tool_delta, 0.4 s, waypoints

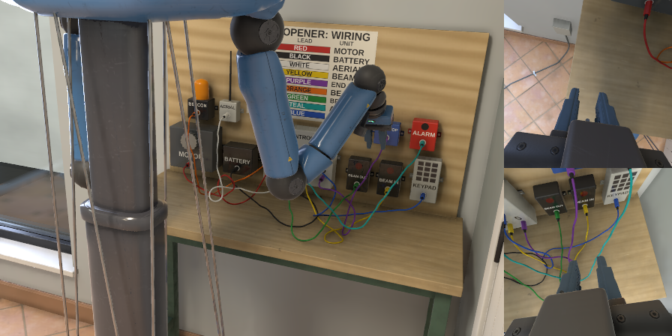R 355 409 1377, 27 85 46, 92 -8 -39, 27. L -378 514 1586, 13 92 36, 94 0 -34, 27. Base. Camera 699, 1 34 94, 100 -3 0

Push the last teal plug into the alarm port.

R457454490502500500500 L500500500 B500500500
